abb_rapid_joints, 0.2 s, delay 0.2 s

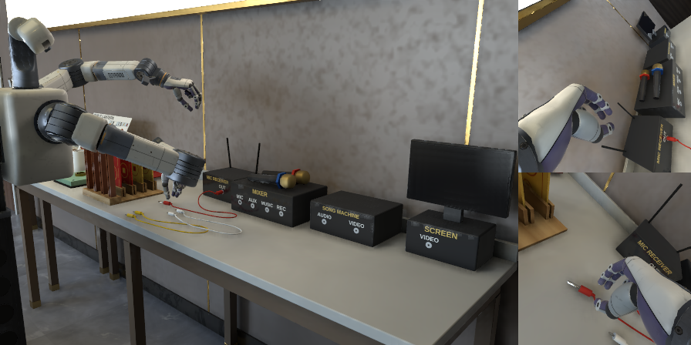R joints 61 34 -80 112 34 -73 67, 523 -47 845, -2 6 -100, 97 23 -1, 24, tips 15 27 124, 24 67 125, 6 66 125, -10 40 66, -21 39 59. L joints 115 24 -99 92 78 -36 27, 626 -67 1180, 40 -20 -89, -52 76 -40, 12, tips 15 -33 125, 24 -60 126, 6 -60 125, -10 -40 66, -22 -39 60. Torso joints 672. Base. Camera -479 -1475 1326, 70 67 -22, 69 -72 0
T_ROB_R: MoveAbsJ [61.4,34.5,-80.1,111.8,34.3,-72.7,66.9], vmax, fine, tool0;
T_ROB_R: g_MoveTo 24.3;
T_ROB_R: Set_thumb [14.9,27.1,124.5];
T_ROB_R: Set_index [23.8,66.5,125.4];
T_ROB_R: Set_middle [6.1,66.3,125.4];
T_ROB_R: Set_ring [-10.0,40.1,66.1];
T_ROB_R: Set_little [-21.2,39.4,59.4];
T_ROB_L: MoveAbsJ [114.7,24.2,-98.9,92.3,77.5,-35.9,27.2], vmax, fine, tool0;
T_ROB_L: g_MoveTo 12.1;
T_ROB_L: Set_thumb [15.0,-33.1,124.6];
T_ROB_L: Set_index [23.5,-60.3,125.5];
T_ROB_L: Set_middle [6.0,-60.1,125.3];
T_ROB_L: Set_ring [-9.9,-40.0,66.4];
T_ROB_L: Set_little [-21.5,-39.3,59.5];
Set_torso [672.1];
Set_base [0.0,0.0,0.0];

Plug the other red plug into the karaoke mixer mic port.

T_ROB_R: MoveAbsJ [60.8,33.6,-80.5,111.4,33.4,-72.5,67.1], vmax, fine, tool0;
T_ROB_R: Set_thumb [15.0,26.7,124.4];
T_ROB_R: Set_index [23.9,66.8,125.4];
T_ROB_R: Set_middle [6.4,66.7,125.5];
T_ROB_R: Set_ring [-10.0,40.1,65.9];
T_ROB_R: Set_little [-20.8,39.4,59.6];
T_ROB_L: g_MoveTo 11.8;
T_ROB_L: Set_thumb [15.0,-32.9,124.3];
T_ROB_L: Set_index [23.8,-60.4,124.7];
T_ROB_L: Set_middle [6.8,-60.6,125.4];
T_ROB_L: Set_ring [-9.9,-40.4,66.3];
T_ROB_L: Set_little [-21.3,-39.3,59.6];
